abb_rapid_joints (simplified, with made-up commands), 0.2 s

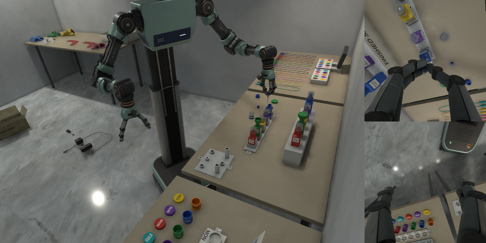R joints 0 38 109 39 -105 -90, 410 -386 222, 0 0 -100, -21 98 0, 126, tips 0 -75 146, 12 74 147, -12 74 147. L joints 3 37 98 35 -95 8, 451 426 190, 9 3 -100, -99 -5 -9, 2, tips 0 11 146, 12 -5 145, -12 -11 147. Torso joints 901. Base. Camera 1404 -583 897, -76 35 -55, 47 88 -9
T_ROB_R: MoveAbsJ [0.1,37.5,109.4,39.1,-105.2,-90.2], v10, fine, tool0;
T_ROB_R: g_MoveTo 126.1;
T_ROB_R: Set_thumb [0.0,-74.9,145.6];
T_ROB_R: Set_index [11.5,73.7,146.7];
T_ROB_R: Set_middle [-11.5,73.7,146.7];
T_ROB_L: MoveAbsJ [2.9,36.8,98.4,35.3,-94.6,7.7], v10, fine, tool0;
T_ROB_L: g_MoveTo 1.6;
T_ROB_L: Set_thumb [0.0,10.8,145.9];
T_ROB_L: Set_index [11.5,-4.8,145.0];
T_ROB_L: Set_middle [-11.5,-11.2,147.1];
Set_torso [900.8];
Set_base [0.0,0.0,0.0];

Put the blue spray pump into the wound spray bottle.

T_ROB_R: MoveAbsJ [0.0,37.7,109.6,39.2,-105.1,-90.1], v10, fine, tool0;
T_ROB_R: Set_index [11.5,73.6,146.8];
T_ROB_R: Set_middle [-11.5,73.6,146.8];
T_ROB_L: MoveAbsJ [4.1,37.6,95.9,36.2,-93.6,5.8], v80, fine, tool0;
T_ROB_L: g_MoveTo 0.0;
T_ROB_L: Set_thumb [0.0,5.8,144.2];
T_ROB_L: Set_index [11.5,-4.8,144.8];
T_ROB_L: Set_middle [-11.5,-3.3,144.1];
